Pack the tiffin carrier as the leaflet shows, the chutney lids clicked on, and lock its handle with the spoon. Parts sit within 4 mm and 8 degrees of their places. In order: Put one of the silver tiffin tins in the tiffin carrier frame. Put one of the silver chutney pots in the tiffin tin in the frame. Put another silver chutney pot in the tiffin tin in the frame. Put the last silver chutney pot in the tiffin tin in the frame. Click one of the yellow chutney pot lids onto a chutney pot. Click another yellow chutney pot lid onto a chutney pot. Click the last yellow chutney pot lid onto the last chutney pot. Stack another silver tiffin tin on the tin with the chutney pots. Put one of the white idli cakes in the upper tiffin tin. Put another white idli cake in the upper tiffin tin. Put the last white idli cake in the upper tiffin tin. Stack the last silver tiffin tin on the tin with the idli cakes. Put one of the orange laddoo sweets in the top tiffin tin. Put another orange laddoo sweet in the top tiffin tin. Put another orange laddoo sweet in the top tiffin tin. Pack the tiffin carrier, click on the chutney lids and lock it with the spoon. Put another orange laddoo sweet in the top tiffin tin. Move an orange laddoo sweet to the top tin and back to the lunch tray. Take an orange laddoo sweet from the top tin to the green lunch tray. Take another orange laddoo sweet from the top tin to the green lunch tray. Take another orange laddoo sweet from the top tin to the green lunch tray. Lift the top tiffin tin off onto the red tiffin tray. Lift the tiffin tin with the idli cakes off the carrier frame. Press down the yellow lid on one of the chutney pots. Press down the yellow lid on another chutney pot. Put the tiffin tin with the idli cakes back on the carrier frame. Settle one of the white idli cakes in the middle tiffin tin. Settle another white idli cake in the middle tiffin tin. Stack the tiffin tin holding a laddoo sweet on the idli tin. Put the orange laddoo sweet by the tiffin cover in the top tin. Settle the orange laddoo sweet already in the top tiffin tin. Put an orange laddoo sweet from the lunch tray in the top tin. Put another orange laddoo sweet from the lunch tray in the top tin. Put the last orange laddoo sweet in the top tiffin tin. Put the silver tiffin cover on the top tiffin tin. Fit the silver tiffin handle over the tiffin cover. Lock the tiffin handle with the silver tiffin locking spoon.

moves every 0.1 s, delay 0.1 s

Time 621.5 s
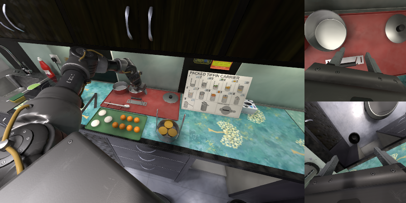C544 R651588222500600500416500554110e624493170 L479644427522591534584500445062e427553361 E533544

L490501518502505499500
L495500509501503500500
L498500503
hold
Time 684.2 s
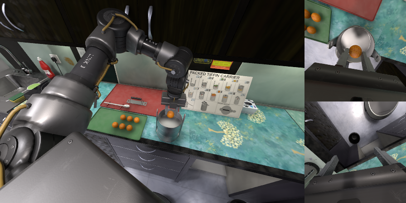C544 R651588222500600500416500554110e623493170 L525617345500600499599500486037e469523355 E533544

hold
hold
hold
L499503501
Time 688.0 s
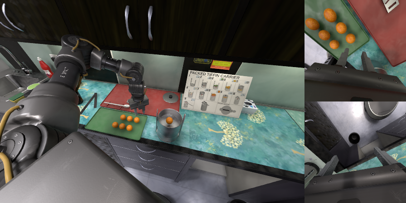C544 R651588222500600500416500554110e624493170 L478643366500600500591500541039e427542360 E533544

L484517503500497500500
L493508502
hold
hold
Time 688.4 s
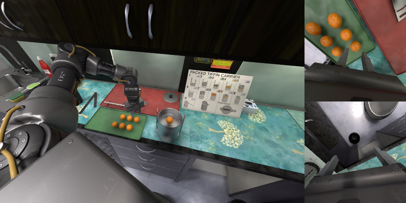C544 R651586222500600500416500554110e623492170 L472648367500600500590500545039e421548359 E533544

hold
hold
L499502500500500500509
L500505500
L500512500
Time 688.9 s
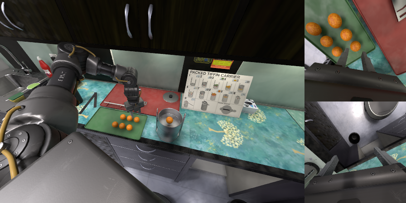C544 R651586222500600500416500554110e623492170 L472648367500600500590500544041e421548359 E533544

L500518500
L499521500
L500520500
L500515500
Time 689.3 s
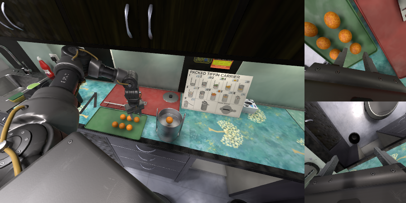C544 R651587222500600500416500554110e623492170 L472654367500600500590500545048e422551359 E533544

L500509500
hold
L500501499
hold
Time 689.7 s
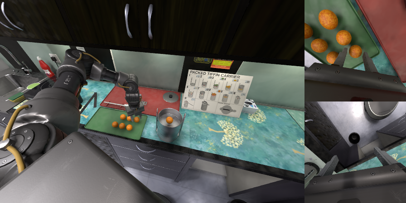C544 R651586222500600500416500554110e623492170 L472658367500600500590500544048e423554360 E533544

hold
hold
L500500500500500500486
hold
hold
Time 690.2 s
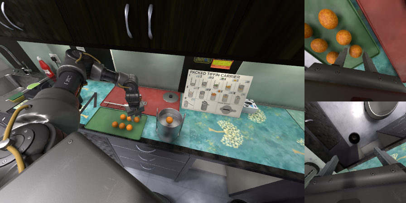C544 R651586222500600500416500554110e623492170 L472658367500600500590500545040e423554360 E533544

hold
L500498500
L500494500500500500496
L502486499
L506475498
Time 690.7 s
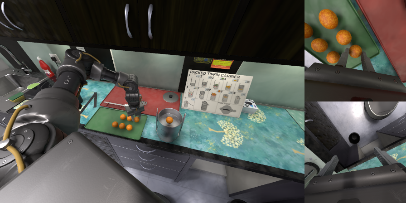C544 R651586222500600500416500554110e623492170 L472658367500600500590500545037e422554360 E533544

L515463497
L525454494e516471502
L533450492e525468503
L538449492e530466502
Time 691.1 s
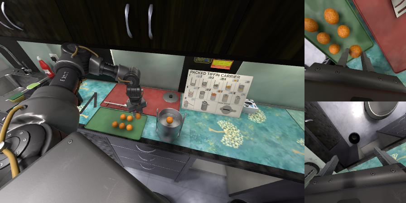C544 R651586222500600500416500554110e623492170 L477645366500600500590500545037e424547360 E533544

L541450492
L542452494
L545456497e541466496
L550462502500502500500e548464493
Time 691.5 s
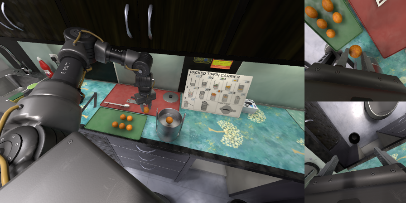C544 R651587222500600500416500554110e623492171 L492626363500600500590500545037e436534360 E533544

L552471502500505500500e550472492
L551481497500506500500e548485493
L544493488500505500500e541495495
L534503480500503500500e533502497
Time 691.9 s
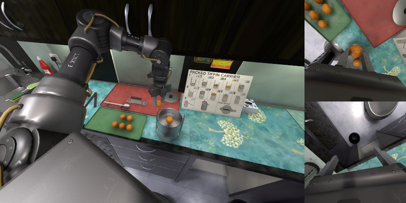C544 R651586222500600500416500554110e623492171 L511614363500600500592500540037e454523358 E533544

L522507478500502499500e522503498
L511506483
L505503490
hold
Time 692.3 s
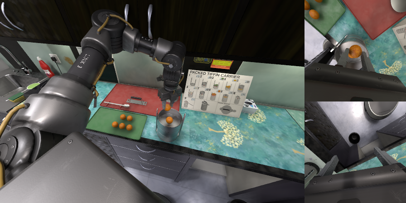C544 R651587222500600500416500554110e623492170 L522615356500600500593500537037e464524356 E533544

hold
hold
L499503501
L499506501
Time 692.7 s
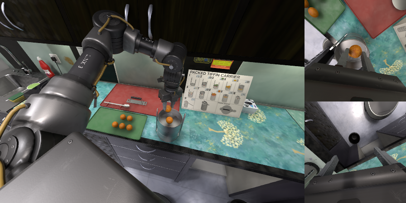C544 R651587222500600500416500554110e623492170 L522616355500600500593500537037e465524356 E533544

L499514501
L500520501
L499524502
L499524503
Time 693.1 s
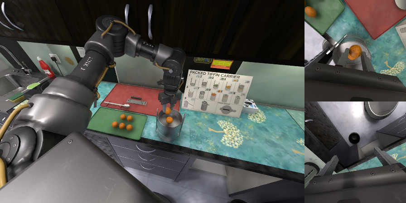C544 R651587222500600500416500554110e623492171 L522622355500600500593500537037e465528357 E533544

L499520502
L499515501
L500509500
L500506500
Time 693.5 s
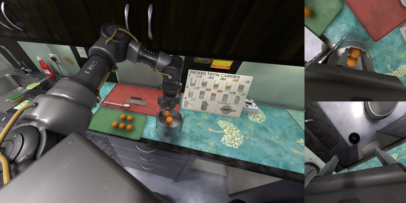C544 R651587222500600500416500554110e623492170 L522629356500600500593500537037e466533359 E533544

hold
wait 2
L500500499500500500510
hold
L500499500
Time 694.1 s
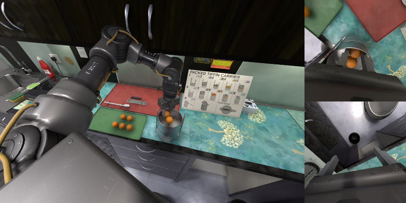C544 R651587222500600500416500554110e623492170 L522630356500600500593500537037e467534359 E533544

L500496500
L500491500
L499482500500500500492
L498474502500501500500
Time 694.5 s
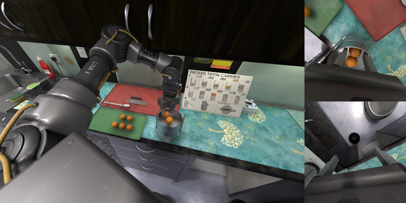C544 R651587222500600500416500554110e623492170 L522629356500600500593500537047e466534359 E533544

L492475508500506500500
L484482515500513500500e484484498
L469491517500521501500
L456497515500527500500
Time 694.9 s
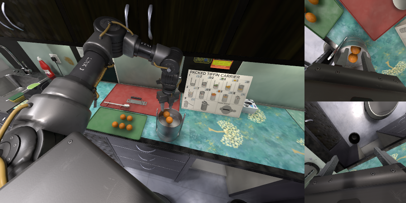C544 R651587222500600500416500554110e623492171 L519620358500600500595500530039e462528358 E533544

L446504505500531500500
L442509497500532500500
L442517490500532500500
L446524487500532500500e452512499
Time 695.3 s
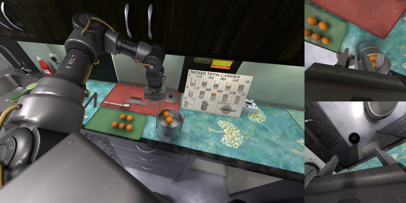C544 R651587222500600500416500554110e623492170 L501621361500600500600500492039e445526358 E533544

L449531486499532501500e456521499
L452534487499531501500e457531499
L453537488499531501500
L456538489500530500500e459537495
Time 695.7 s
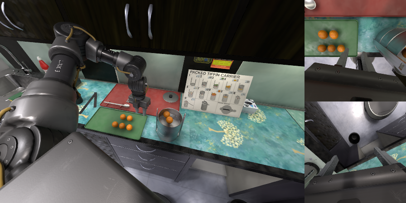C544 R651586222500600500416500554110e623492171 L480631356500600500587500451039e426534358 E533544

L461535491500526500500e464533493
L469528493500521500500
L480518495500514500500
L489511497500508500500
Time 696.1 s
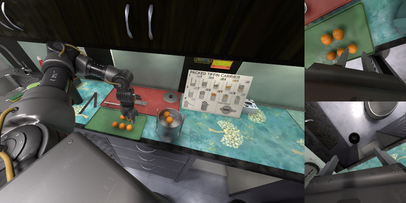C544 R651587222500600500416500554110e623492170 L466645353500600500565500424039e413546356 E533544

Le494506498
L499501500500501500500
hold
hold
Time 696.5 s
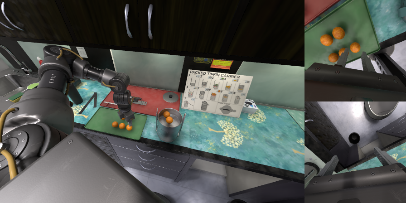C544 R651587222500600500416500554110e623492170 L462648352500600500559500420039e409549355 E533544

hold
L500502500500500500509
L500505500
L500512500
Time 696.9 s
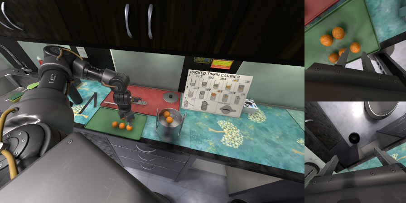C544 R651586222500600500416500554110e623492170 L462648352500600500559500419043e410549355 E533544

L500518500
L499522500
L500521500
L500515500
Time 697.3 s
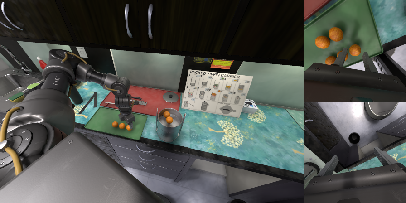C544 R651586222500600500416500554110e623492170 L462655352499600499559500419048e411553356 E533544

L500508499
L500503500
hold
L500500500
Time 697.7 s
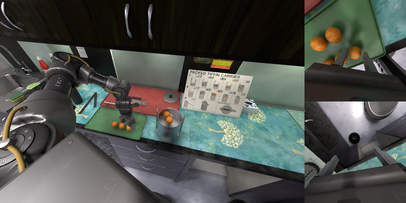C544 R651586222500600500416500554110e623492170 L462658352500600500559500419048e412555356 E533544

hold
hold
L500500500500500500486
hold
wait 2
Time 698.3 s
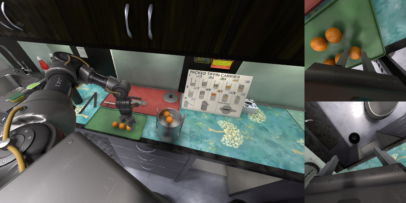C544 R651586222500600500416500554110e623492170 L462658352500600500559500419038e412555356 E533544

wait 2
L500498500
L500495500
L502486500
L505475499500501500500
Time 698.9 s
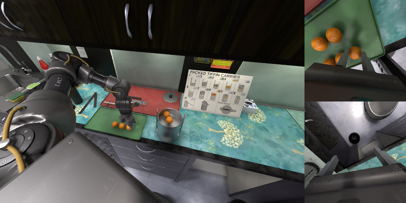C544 R651586222500600500416500554110e623492170 L462657352500600500559500419037e412555356 E533544

L512463498500503500500
L521453497500505500500
L528447496500506500500
L532446495500507500500
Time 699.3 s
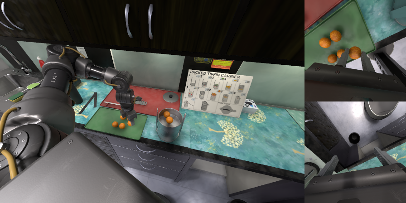C544 R651586222500600500416500554110e623492170 L468642351500600500556500417037e413548356 E533544

L533447495500509501500e531458503
L534448496500510501500e534452500
L536448497500510500500e533454497
L539450497499511500500e534455494
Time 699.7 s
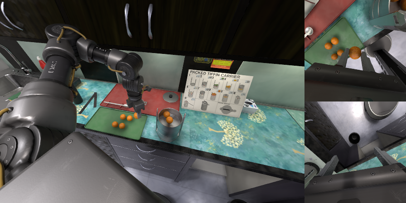C544 R651586222500600500416500554110e623492170 L481622350500600501545501411037e423533357 E533544

L543455497499513500500e538457492
L548461498500515500500e544462491
L553470497500515500500e548473493
L555482496500513500500e552484494
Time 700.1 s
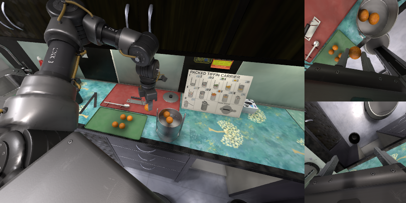C544 R651586222500600500416500554110e623492171 L498605349500600500529500404037e438516355 E533544

L550498495500510500500
L539513496500508500500
L524525499500507499500
L509532501500506499500
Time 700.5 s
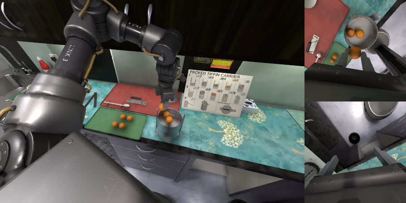C544 R651586222500600500416500554110e622492171 L515605347499600500516500401037e457513353 E533544

L499530502500504499500
L496521502500503500500
L497510501
L499504500
